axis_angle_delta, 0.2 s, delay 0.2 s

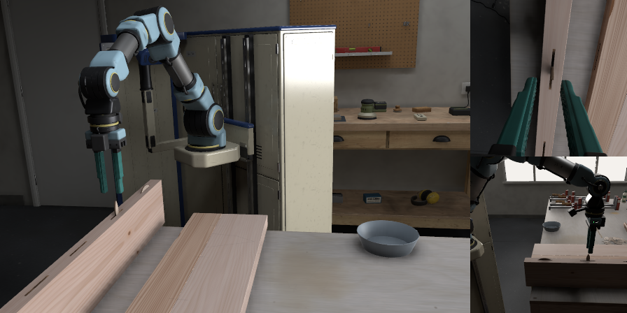R 519 -600 202, 0 0 -100, 71 70 0, 28. Camera 1518 -928 531, -80 54 -25, 57 82 -4

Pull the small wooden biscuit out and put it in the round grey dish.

position: 0.3 0.3 -2.2; gripper: 1.5
